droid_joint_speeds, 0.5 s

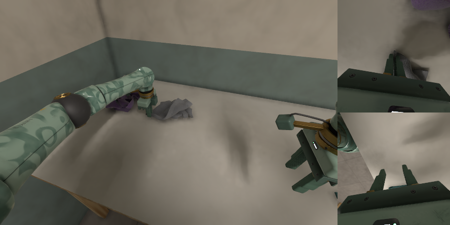R joints 123 52 -107 125 -109 99 -49, 410 -210 973, -1 0 -100, 100 -1 -1, 46. L joints 82 27 -72 49 102 -100 -38, 653 282 815, 4 -1 -100, 100 2 4, 4. Torso joints 262. Base. Head 18 42. Camera 177 25 1303, 71 23 -67, 31 -95 0

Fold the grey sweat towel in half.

[0.00, 0.00, 0.00, 0.00, 0.00, 0.00, 0.00, 0.58, 0.14, 0.13, 0.01, 0.32, 0.20, -0.30, 0.31, 1.00, 0.001, 0.000, 0.000, 0.000, 0.00, 0.00]
